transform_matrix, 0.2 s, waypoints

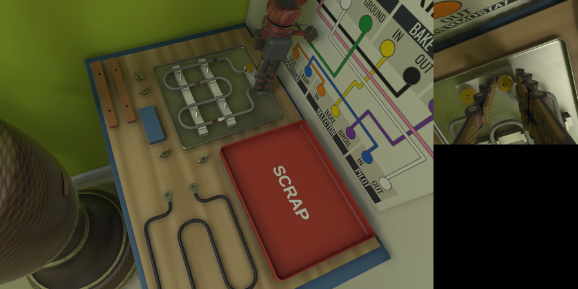R 776 121 64, 0 0 -100, -23 -97 0, 30. Camera 473 -305 651, 19 41 -89, 95 -30 7
matrix: 0.973 -0.231 0.003 0.776 -0.231 -0.973 0.004 0.121 0.002 -0.004 -1.000 0.064; gripper: 0.030

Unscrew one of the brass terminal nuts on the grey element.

matrix: 0.813 -0.583 0.003 0.776 -0.583 -0.813 0.000 0.122 0.003 -0.002 -1.000 0.079
